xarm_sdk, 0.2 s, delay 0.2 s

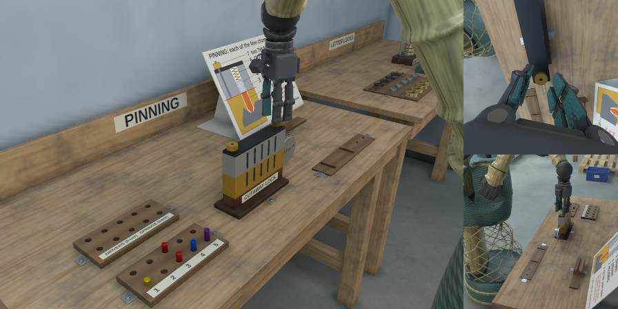R 529 -518 199, -1 0 -100, 69 -72 -1, 39. Camera 303 390 564, 32 -83 -46, -94 -35 -1
arm.set_servo_cartesian([528.6, -517.7, 199.3, -179.5, 0.5, 43.8])
arm.set_gripper_position(295)

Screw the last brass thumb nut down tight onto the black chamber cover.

arm.set_servo_cartesian([497.7, -486.8, 269.8, -179.6, 0.4, 43.7])
arm.set_gripper_position(817)
